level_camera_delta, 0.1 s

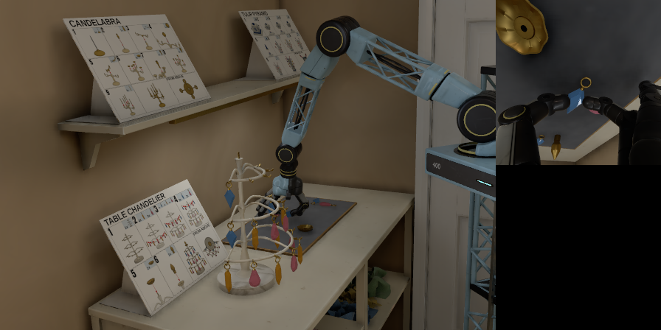R 109 751 2060, -5 97 23, -99 -7 9, 19, tips 0 -26 157, 30 111 168, 0 17 160, -30 110 168. Base. Camera 788, -1 26 97, 100 5 0

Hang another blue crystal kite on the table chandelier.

R504473473495506503485t500505499i500496502m500496499r500493504 B500500500
